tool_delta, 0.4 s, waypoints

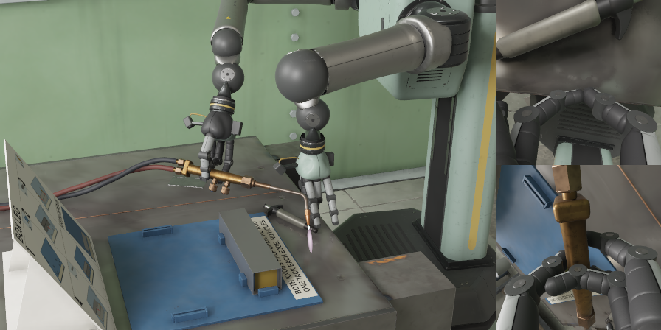R -98 767 1595, -19 85 -49, 36 53 77, 0, tips 0 -16 147, 23 13 146, 0 -20 106, -23 16 147. L 141 854 1594, 1 100 -1, -32 1 95, 0, tips 0 13 142, 23 -92 138, 0 0 139, -23 -87 141. Base. Camera 1330, 0 42 91, 100 1 0

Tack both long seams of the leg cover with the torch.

R529472473503500506500t500521491i500489496m500493499r500486494 L500500500500500500559t500528503i500492495m500464507r500485489
